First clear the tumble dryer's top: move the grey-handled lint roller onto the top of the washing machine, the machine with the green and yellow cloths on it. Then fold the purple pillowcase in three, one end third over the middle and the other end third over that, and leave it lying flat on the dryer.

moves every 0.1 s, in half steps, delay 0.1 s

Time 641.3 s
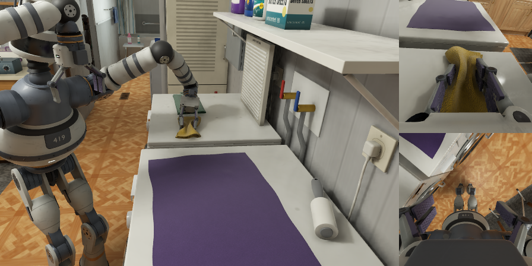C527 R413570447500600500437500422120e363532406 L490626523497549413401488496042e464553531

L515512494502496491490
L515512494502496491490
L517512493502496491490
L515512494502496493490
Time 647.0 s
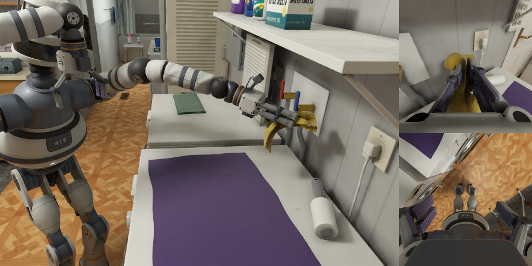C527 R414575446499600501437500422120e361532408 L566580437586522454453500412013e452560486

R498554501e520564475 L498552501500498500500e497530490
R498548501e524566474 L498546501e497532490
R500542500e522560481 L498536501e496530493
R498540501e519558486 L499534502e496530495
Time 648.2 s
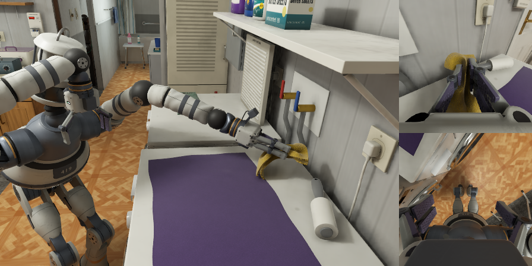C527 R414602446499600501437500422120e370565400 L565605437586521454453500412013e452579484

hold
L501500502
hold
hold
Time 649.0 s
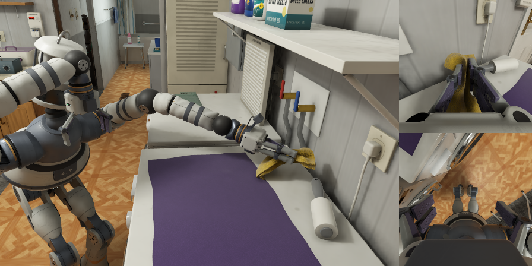C527 R415603446498600501437500422120e370567400 L571609434587518454453501412013e457586484

L541534477496500495500
L529530493e542576529
L518528499e527558519
L511528503499498498500e511542503
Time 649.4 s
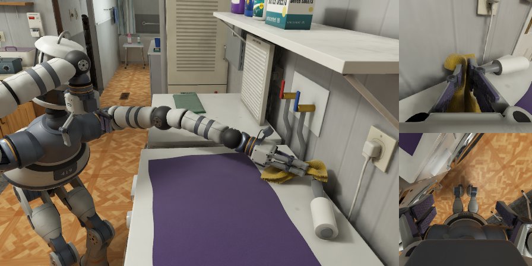C527 R415603446499600501437500422120e370567400 L578616430587515454453500412013e468604489

L507520502
L501510498
hold
hold
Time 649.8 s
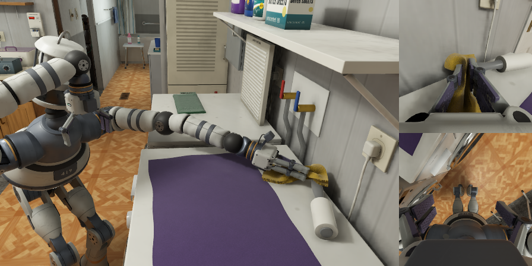C527 R415603446498600501437500422120e370568400 L579619430587514454453501412013e470609490

hold
hold
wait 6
Le504506505
Le504506507
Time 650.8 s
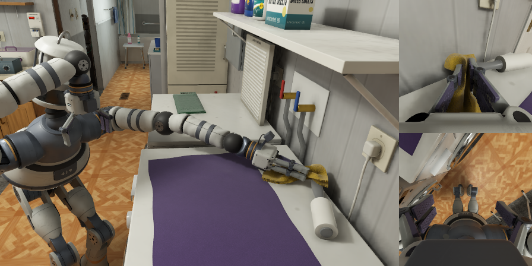C527 R414603446498600501437500422120e370568400 L579619430587514454453501412013e470609489

Le504506507
Le504506505
L500510500e506508507
L499520502501498502500e504508507
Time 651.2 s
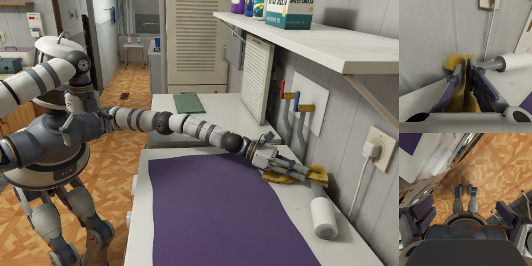C527 R414603446498600501437500422120e370568400 L579619430587514453453501412013e470609489

L500500500500498500500
hold
hold
hold
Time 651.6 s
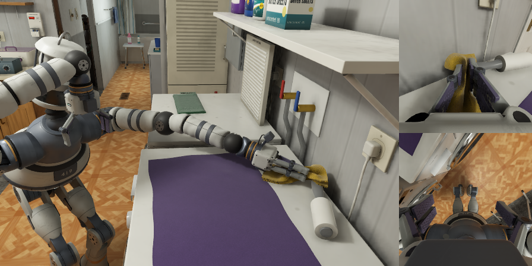C527 R414603446498600501437500422120e370568400 L579619430587515453453501412013e470609490

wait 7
Le504504507
Le504504507
L500500500e504504507
Le504504507
R499498484500496500500e500500500 L500504500e513512521
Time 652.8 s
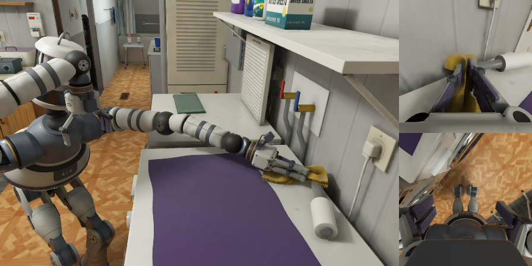C527 R414603446498600501437500422120e370568400 L579620430587515453453501412013e470609490

R495494449500486500500e486508469 L500512500e512514519
R493492421499480498500e477518451 L499516504501498502500e513506523
R494492408499476498500e474524447 L494512508e512480534
R494492408499476498500e476526455 L488508508e509466539
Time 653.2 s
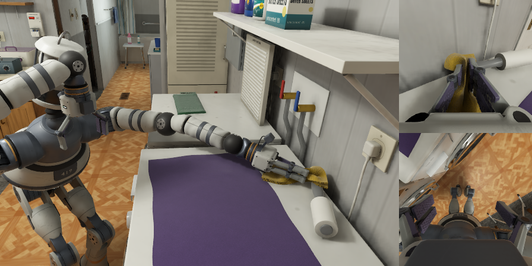C527 R414602437499600501444500417120e367570395 L580621431587516454453500412013e471610491

R494490408498474499500e477526459 L483500507e510464541
R492490409498474499500e473518466 L483498505e507472538
R494492408498476501500e463506475 L485502506e507484529
R494494425498480501500e465496487 L487500504e505488524
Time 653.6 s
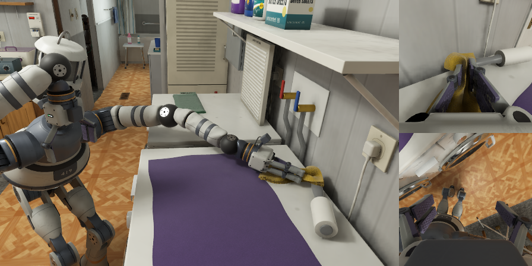C527 R412600419500600501459501409120e362575386 L577623432587516454453500412013e473605499

R496496457 Le503496512
hold
hold
hold
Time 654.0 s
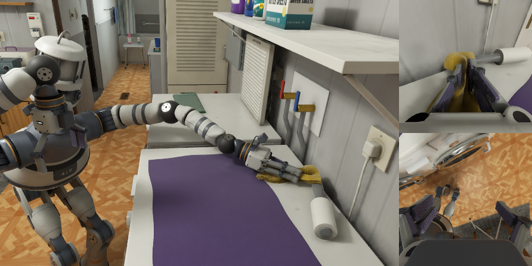C527 R411599409500600501468501405120e358575384 L575622433587516454453500412013e474603502

L496466501514502492500e487468491
L492434502533506484500
L493430506551508476500
L497452503564510469500
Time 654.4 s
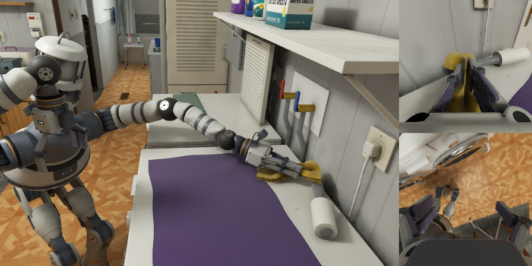C527 R412599409500600500468500405120e358575385 L574617433587516453451511413013e471598501

L502472499568512463500
L502480499570512462500
L502482499570512462500
L504486499570514462500
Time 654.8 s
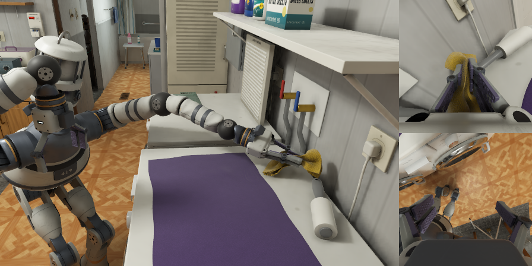C527 R412599409500600500468500405120e358575385 L574609433587517454453558433012e467592494

L506492498571514464500
L507498496571514464500
L507500496570514462500
L507502496568514463500
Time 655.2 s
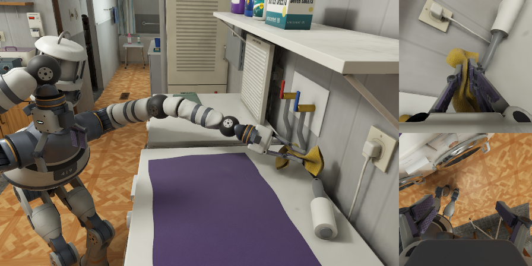C527 R412599409500600500468500405120e358575385 L575607433587518454469592476012e465594490

L508500498568514463500
L505500496564514464500
L504500499541508477500
L502500499518504490500
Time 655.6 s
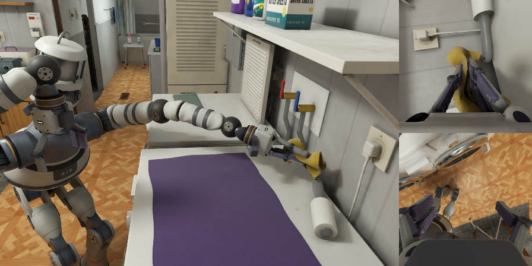C527 R412599409500600500468500405120e358575385 L576607432587517453494597523012e466597489

hold
hold
hold
hold
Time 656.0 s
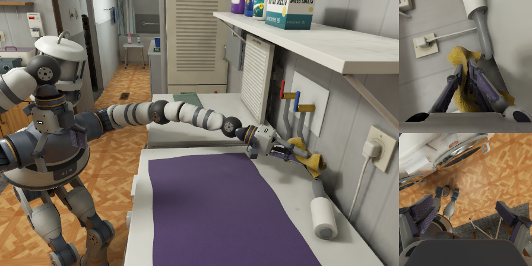C527 R412599409500600500467500405120e358575385 L577607432587517453498595531012e467598489

hold
hold
hold
hold
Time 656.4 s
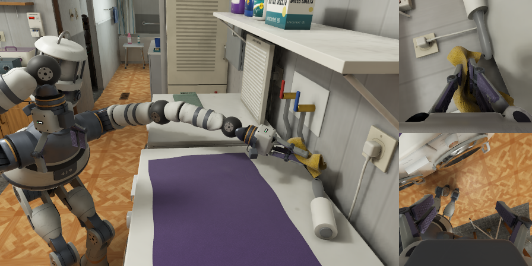C527 R412599409500600500467500405120e358575385 L577607432587517453498595531012e467598489

hold
hold
hold
hold
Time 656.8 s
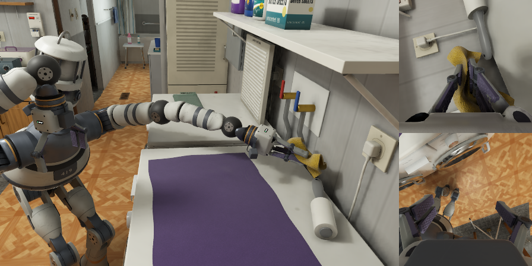C527 R412599409500600500468500405120e358575385 L577607432587517453498595531012e467598489

hold
hold
L507504488494500487500
L513508480489500476500
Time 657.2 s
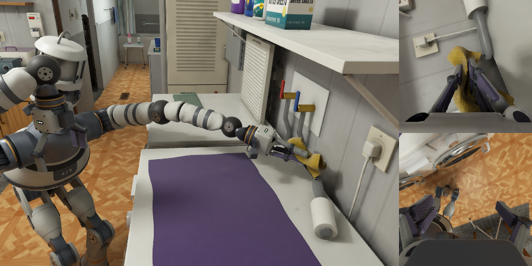C527 R412599409500600500468500405120e358575385 L577607432587517453498595531012e467598489

L514520485491500478500
L511528495
L503534497
L501536498498500499500
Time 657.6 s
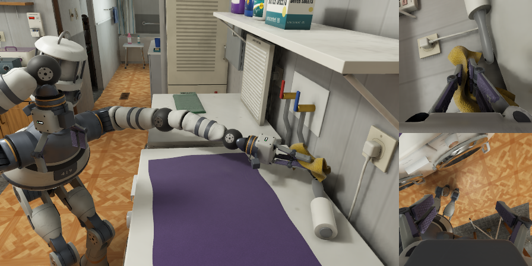C527 R412599409500600500468500405120e358575385 L579611429588505453509596526012e469607490

L494526502
L487514506
L481502508499502498500
L481502506
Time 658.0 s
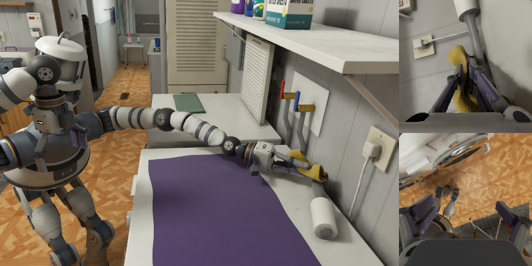C527 R412599409500600500467500405120e358575385 L578616430588504453509597525012e470605493

L483502507e493466512
L484502509e495470510
L489500505e496482507
Le500496506
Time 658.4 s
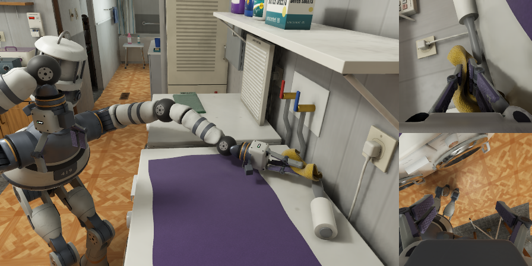C527 R412599409500600500467500405120e358575385 L574616431588503452510597524012e470598496

hold
hold
L501500502
hold
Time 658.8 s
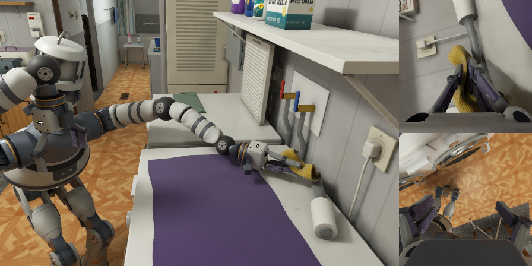C527 R412599409500600500468500405120e358575385 L574617431588504453509597524012e470597497

L500500500
hold
hold
L505474503521500487500
L507452504545502474500
